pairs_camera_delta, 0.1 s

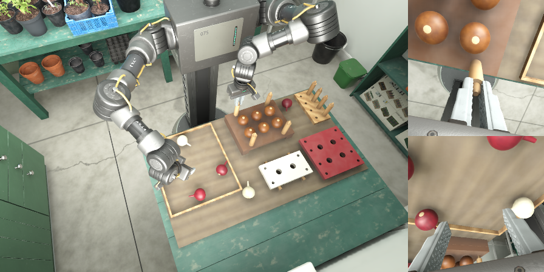R -79 121 999, 25 3 97, -86 -44 24, 68. L 156 -152 1110, 0 48 87, -93 32 -18, 10. Base. Camera 1068, 0 -48 -88

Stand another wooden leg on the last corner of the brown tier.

R: position x=+0 y=+0 z=+0 | L: position x=+0 y=+6 z=+11 grip=-10 | base forward=+0 left=+0 turn_left=+0.0
